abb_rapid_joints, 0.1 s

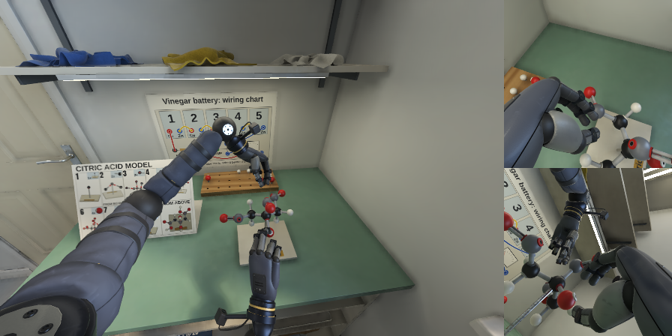R joints 40 8 -101 107 -78 -92 69, 421 101 149, 98 1 -17, 16 31 94, 38, tips 15 20 124, 24 73 125, 6 73 125, -10 40 66, -22 39 59. L joints 65 38 -39 87 82 -90 29, 576 169 229, -36 -38 -85, -91 35 23, 8, tips 15 -35 125, 23 -58 125, 6 -58 125, -10 -40 66, -21 -39 59. Torso joints 709. Base. Head 22 33. Camera 132 34 591, 78 31 -55, 37 -93 0
T_ROB_R: MoveAbsJ [40.0,7.8,-101.3,107.1,-77.6,-92.0,69.4], vmax, fine, tool0;
T_ROB_R: g_MoveTo 37.9;
T_ROB_R: Set_thumb [15.1,20.2,124.4];
T_ROB_R: Set_index [24.1,73.3,125.2];
T_ROB_R: Set_middle [6.5,72.9,124.9];
T_ROB_R: Set_ring [-9.7,40.2,66.0];
T_ROB_R: Set_little [-21.6,39.0,59.4];
T_ROB_L: MoveAbsJ [64.5,38.5,-38.8,86.7,82.3,-90.1,28.7], vmax, fine, tool0;
T_ROB_L: g_MoveTo 7.7;
T_ROB_L: Set_thumb [14.5,-35.4,124.7];
T_ROB_L: Set_index [23.3,-58.0,125.1];
T_ROB_L: Set_middle [6.2,-58.1,125.1];
T_ROB_L: Set_ring [-9.8,-40.1,66.1];
T_ROB_L: Set_little [-21.4,-39.1,59.4];
Set_torso [709.1];
Set_base [0.0,0.0,0.0];
Set_head [21.9,33.2];

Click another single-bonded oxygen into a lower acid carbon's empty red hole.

T_ROB_R: MoveAbsJ [41.6,12.7,-102.8,110.6,-83.9,-93.8,74.1], vmax, fine, tool0;
T_ROB_R: g_MoveTo 38.2;
T_ROB_R: Set_thumb [14.4,19.7,124.5];
T_ROB_R: Set_index [24.1,73.4,125.2];
T_ROB_R: Set_middle [6.3,72.6,124.8];
T_ROB_R: Set_ring [-9.7,40.2,66.1];
T_ROB_R: Set_little [-21.5,38.9,59.2];
T_ROB_L: MoveAbsJ [65.5,37.1,-42.3,82.1,70.7,-82.8,25.8], vmax, fine, tool0;
T_ROB_L: g_MoveTo 39.8;
T_ROB_L: Set_thumb [14.5,-18.7,124.7];
T_ROB_L: Set_index [23.3,-74.6,125.1];
T_ROB_L: Set_middle [6.2,-74.7,125.1];
T_ROB_L: Set_ring [-9.9,-40.1,65.5];
T_ROB_L: Set_little [-21.0,-39.1,59.2];
Set_head [21.8,33.2];
